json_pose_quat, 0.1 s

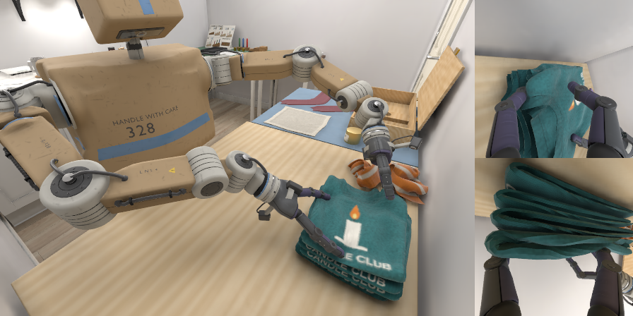R 589 131 80, 70 54 -47, -61 79 0, 126, tips 0 -75 146, 0 74 146. L 654 272 100, 58 -64 -50, -6 -65 76, 47, tips 0 31 146, 0 -32 147. Base. Camera 688 -228 468, -61 55 -57, 68 74 -1
{"right": {"position": [0.589, 0.131, 0.080], "rotation": [0.486, -0.276, 0.812, 0.168], "gripper": 0.126, "thumb": [0.000, -0.075, 0.146], "index": [0.000, 0.074, 0.146]}, "left": {"position": [0.654, 0.272, 0.100], "rotation": [0.405, 0.861, 0.103, 0.290], "gripper": 0.047, "thumb": [0.000, 0.031, 0.146], "index": [0.000, -0.032, 0.147]}, "base": [0.000, 0.000, 0.000]}

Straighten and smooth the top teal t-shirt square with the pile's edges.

{"right": {"position": [0.590, 0.131, 0.078], "rotation": [0.486, -0.278, 0.812, 0.165], "index": [0.000, 0.073, 0.147]}, "left": {"position": [0.652, 0.271, 0.100], "rotation": [0.405, 0.861, 0.103, 0.289], "gripper": 0.049, "thumb": [0.000, 0.032, 0.147], "index": [0.000, -0.035, 0.147]}}
